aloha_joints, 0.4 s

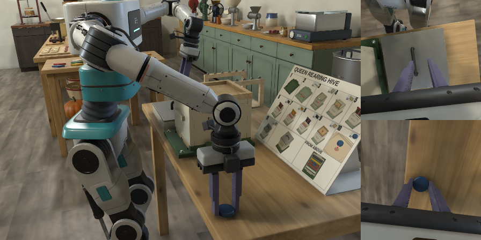R joints 93 68 -123 74 -80 61 -107, 447 -527 20, 0 0 -100, 94 35 0, 42. L joints 106 58 -114 129 -74 77 -95, 286 205 148, -24 -9 -97, -34 94 0, 38. Torso joints 380. Base. Camera 413 -1253 529, -9 93 -35, 100 8 -4
[1.856, 1.010, -1.993, 2.245, -1.293, 1.349, -1.652, 0.30, 1.627, 1.188, -2.155, 1.295, -1.388, 1.066, -1.871, 0.33, 0.380, 0.000, 0.000, 0.000]

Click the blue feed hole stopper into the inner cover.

[1.856, 1.011, -1.993, 2.245, -1.293, 1.349, -1.652, 0.30, 1.700, 1.228, -2.136, 1.356, -1.422, 1.148, -1.841, 0.25, 0.380, 0.000, 0.000, 0.000]
